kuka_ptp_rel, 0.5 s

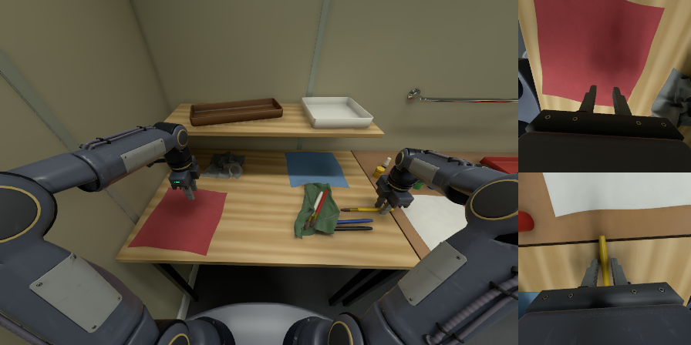R joints 17 20 -10 85 -19 66 -110, 443 -455 20, 0 -5 -100, -100 0 0, 24. L joints -2 18 6 89 -22 77 -76, 459 233 91, 0 0 -100, 100 0 0, 30. Torso joints 309. Base. Head 0 42. Camera 56 -1 549, 74 0 -67, 0 -100 0

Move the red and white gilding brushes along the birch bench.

R: PTP_REL {A1 1.13, A2 -0.54, A3 1.02, A4 -2.74, A5 2.57, A6 4.04, A7 -3.88}
